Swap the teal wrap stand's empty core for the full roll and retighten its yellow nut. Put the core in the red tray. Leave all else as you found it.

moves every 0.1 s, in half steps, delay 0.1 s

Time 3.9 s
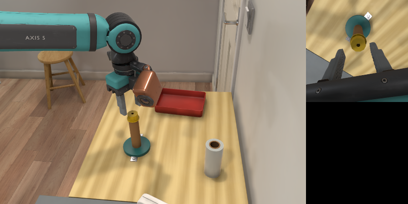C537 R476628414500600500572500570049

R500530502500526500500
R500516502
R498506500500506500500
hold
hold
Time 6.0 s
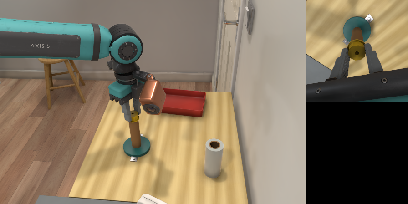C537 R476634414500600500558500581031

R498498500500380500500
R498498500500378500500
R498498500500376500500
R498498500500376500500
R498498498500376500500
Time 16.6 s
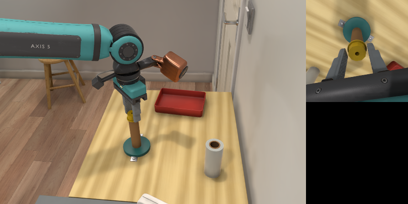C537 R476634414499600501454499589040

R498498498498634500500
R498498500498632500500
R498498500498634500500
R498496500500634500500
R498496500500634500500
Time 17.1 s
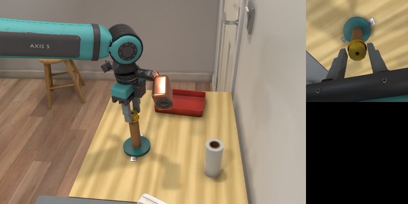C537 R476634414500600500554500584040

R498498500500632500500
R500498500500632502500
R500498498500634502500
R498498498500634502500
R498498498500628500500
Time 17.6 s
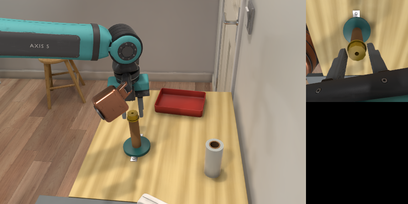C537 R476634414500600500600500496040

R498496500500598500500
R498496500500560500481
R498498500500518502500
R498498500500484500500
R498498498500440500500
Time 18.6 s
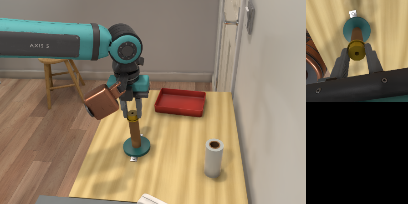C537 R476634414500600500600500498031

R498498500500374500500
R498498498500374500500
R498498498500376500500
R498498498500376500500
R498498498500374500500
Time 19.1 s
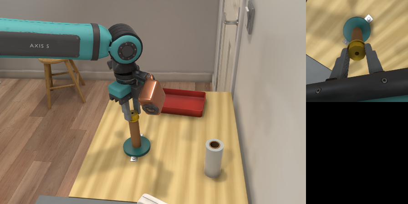C537 R476634414500600500557500582031

R498498498500374500500
R498498498500374500500
R498498498500376500500
R498498498500374500500
R498498498500374500500
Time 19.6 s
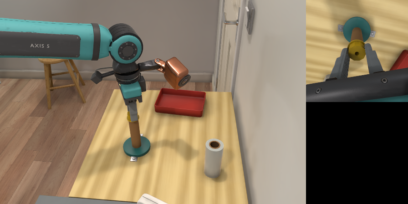C537 R476634414500600500464500593031

R498498498500374500500
R498498498500376500500
R498498498500376500500
R498498498500374500500
R498498498500374500500
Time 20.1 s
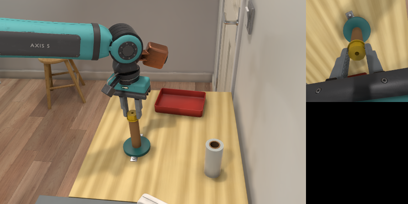C537 R476634414500600500402500522031

R498498498500374500500
R498498498500376500500
R498498498500374500500
R498498498500374500500
R498498498500374500500
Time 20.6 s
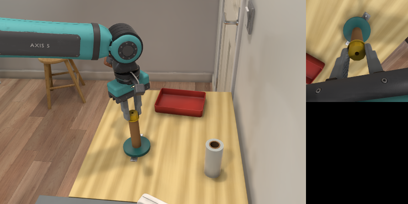C537 R476634414500600500428500431031

R498498498500376500500
R498498498500382500500
R498498498500418500500
hold
hold
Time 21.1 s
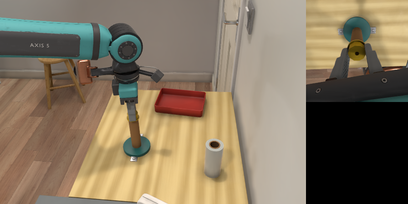C537 R476634414500600500510500401031

hold
hold
R498498498500506500510
R498498498500520500509
R498498498500558500500
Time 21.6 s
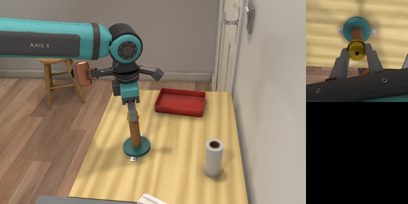C537 R476634414500600500513500401040

R498498500500598500500
R498496500502624500500
R498496500502632500500
R498496500500634498500
R498498500500634498500
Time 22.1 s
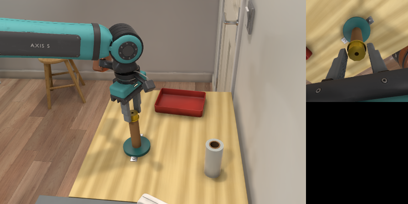C537 R476634414499600500438500422040

R498498500500634498500
R498498498500634500500
R498496498500634500500
R500498500500632498500
R500496500500632498500
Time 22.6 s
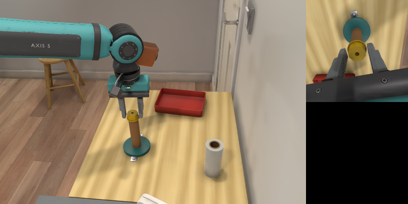C537 R476634414499600500401499515040

R498498500500634498500
R498498500500634500500
R498498500500634500500
R498496500498632500500
R498496498498634500500
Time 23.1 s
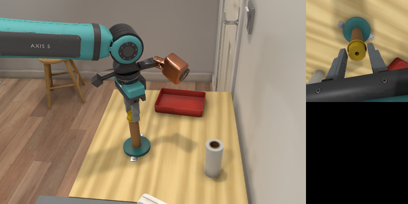C537 R476634414499600501464499593040

R498496498498634500500
R498498500500634500500
R498498500500632500500
R498498500498632500500
R498496498498634500500
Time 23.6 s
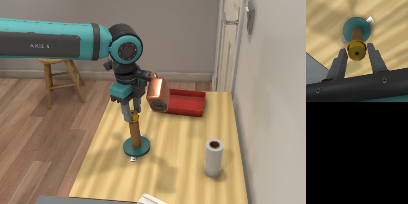C537 R476634414500600501562499578040

R498498500500634500500
R498498500500634500500
R498498500500632502500
R498498500500634502500
R498498498500628502500
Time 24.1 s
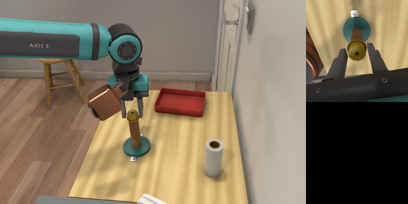C537 R476634414500600500599500485040

R498496498500598500500
R498496498500560500480
R498496500502518500500
R498498500502484500500
R500498500502440500500
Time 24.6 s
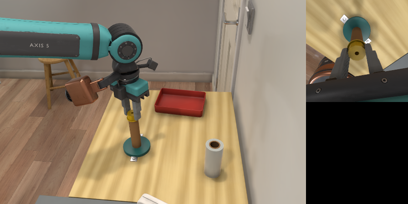C537 R476634414500600500576499436031

R500498500502404500500
R500498500500382500500
R498498500500376500500
R498498500500374500500
R498498500500374502500
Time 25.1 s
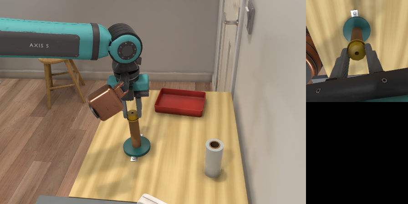C537 R476634414501600500600499507031

R498498500500374502500
R498498500500374500500
R498498500500374500500
R498498500500374500500
R498498500500376500500
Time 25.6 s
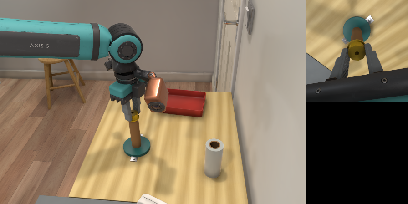C537 R476634414500600500549500587031

R498498500500376500500
R498498498500374500500
R498498498500374500500
R498498498500374500500
R498498498500376500500
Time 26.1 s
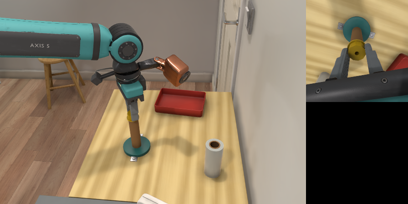C537 R476633415500600500455500589031

R498498498500374500500
R498498498500374500500
R498498498500374500500
R498498498500376498500
R498498498500376498500
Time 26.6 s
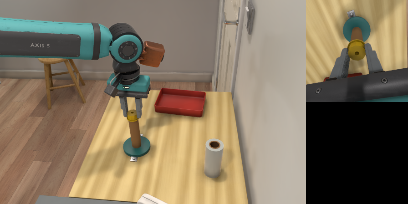C537 R476633415500600500401500512031

R498498498500374498500
R498496498500374498500
R498496498500374498500
R498494498500376498500
R500494498500376500500
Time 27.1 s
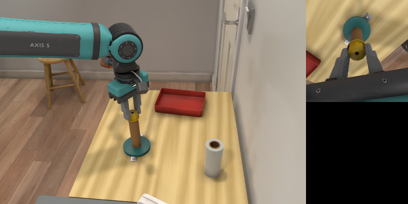C537 R476633415500600500435500424031

R500492498500374500500
R500492498500382500500
R500492498500418500500
R500492498502460500500
hold
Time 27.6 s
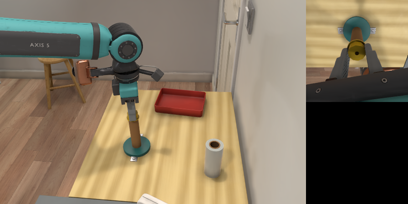C537 R476633414500600500513500401031

hold
hold
R500494498500508500510
R500494498500520500509
R498496500502558500500
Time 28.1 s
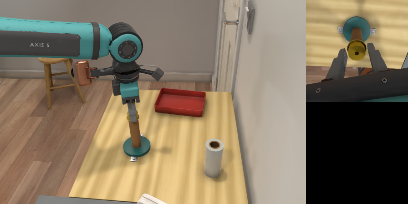C537 R476633414500600499513499401040

R498498500502598498500
R498498500500624498500
R498498500500632500500
R498498500500634500500
R498498498502634500500
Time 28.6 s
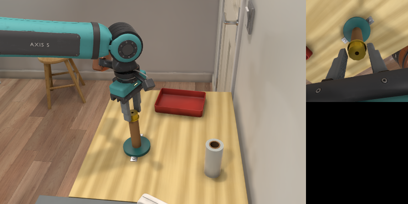C537 R476633414500600499438499422040

R498498498500634498500
R498498498500634498500
R498498500500634498500
R498496500500634498500
R498496500500632498500
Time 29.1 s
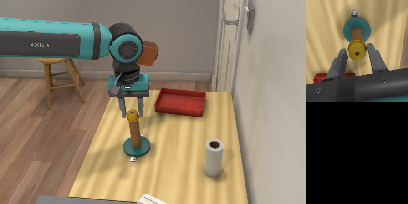C537 R476633414500600500401500515040

R498498500500632500500
R498498500500634500500
R498498500500634500500
R498496500498634500500
R498498498498632500500
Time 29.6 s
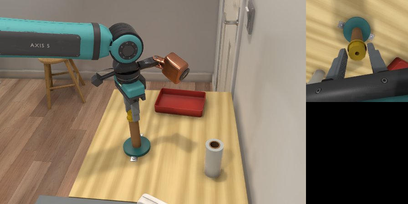C537 R476633414499600500464499593040

R498498498498632500500
R498498500500634500500
R498496500500634500500
R498498500498634500500
R500498498498634500500
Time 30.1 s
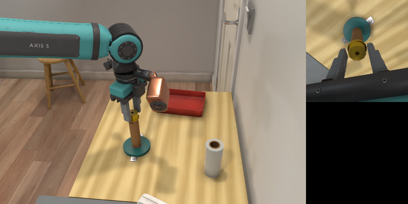C537 R476633414500600501562499578040

R498498500498634500500
R498498500500632500500
R498498500500632502500
R498498500502634502500
R498498498500628500500
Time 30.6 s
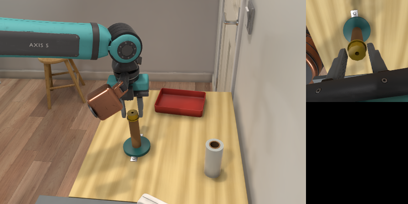C537 R476633414500600500599500485040

R498496498500598500500
R498496500500560500480
R500498500502518500500
R498498500502484500500
R498498500500440500500
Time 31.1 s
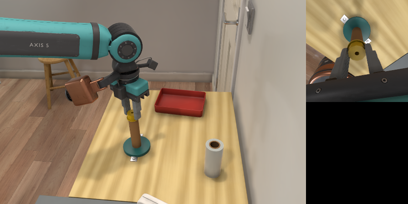C537 R476633414500600500577500436031

R498498500500404500500
R498498500500382500500
R498498498500376500500
R498498498500376500500
R498498498500374500500
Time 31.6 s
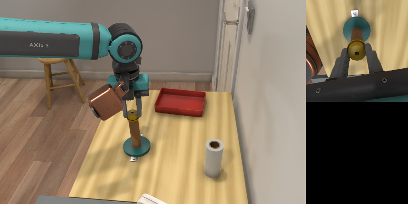C537 R476633414500600500600500508031

R498498500500374500500
R498498500500374500500
R498498500500376500500
R498498500500376498500
R498498500500376498500
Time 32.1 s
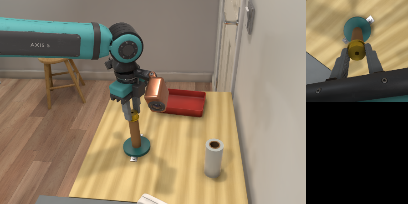C537 R476633414499600500549501587031

R498498500500374498500
R498498498500374500500
R498498498502374500500
R498498498502376500500
R498498500502376500500
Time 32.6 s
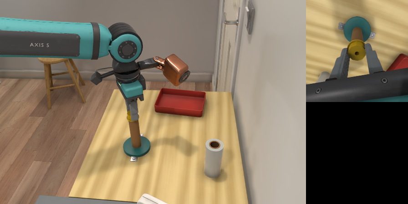C537 R476633414500600500455500589031

R498498500500374500500
R498498500500374500500
R498498498500374500500
R498498498500376500500
R498498498500376500500
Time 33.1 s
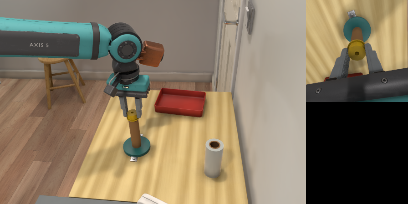C537 R476633414501600500401501512031

R498496498500374502500
R498496498500374502500
R498496498500374502500
R498494500500376500500
R498494500500376500500
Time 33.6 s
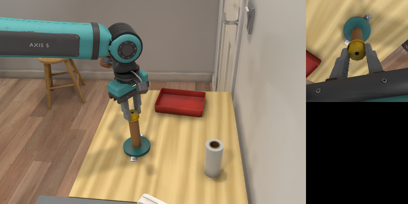C537 R476633414500600500435500424031

R498494500500374500500
R500494498500382500500
R500494498498418500500
R498496498498460500500
hold
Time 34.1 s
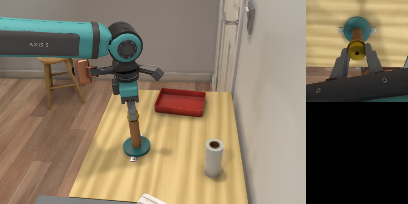C537 R476632414500600500513500401031

hold
hold
R498486500500510500500
R498474500500520500500
R498462502500530500500
R497460504500538500500
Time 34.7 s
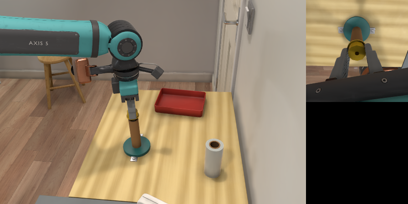C537 R476631414500600500510500400031

R495466507502544500500
R493474513502546500500
R488488518500546500500
R485500526500546500500
R482514531500546500500
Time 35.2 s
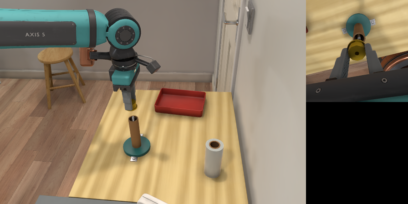C537 R475625417500600500477500403031

R481524535502546498500
R478530538500546500500
R478532538500548500500
R478534538500548500500
R480534539502546498500
